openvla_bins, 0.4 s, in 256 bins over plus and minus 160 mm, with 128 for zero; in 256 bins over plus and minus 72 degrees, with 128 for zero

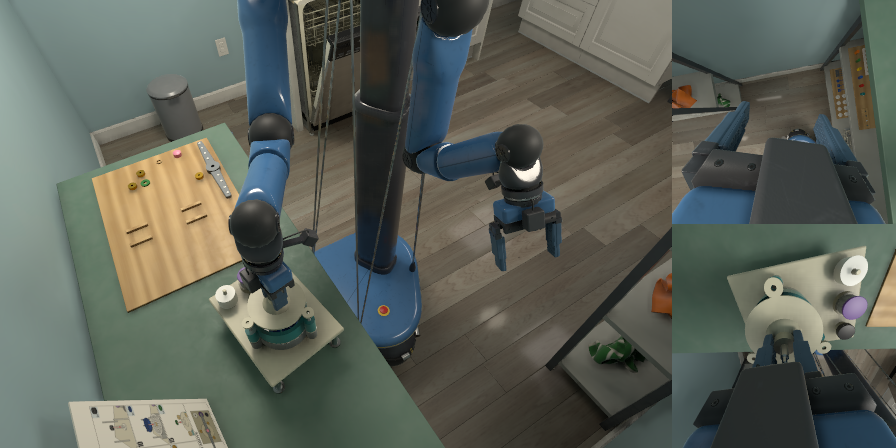R -120 141 830, 3 64 77, -64 -58 50, 27. L 371 61 825, 25 87 42, -96 26 2, 94. Base. Camera 930, -4 -63 -78

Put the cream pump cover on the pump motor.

128 133 134 128 128 128 50 128 128 128 128 128 128 255 128 128 128
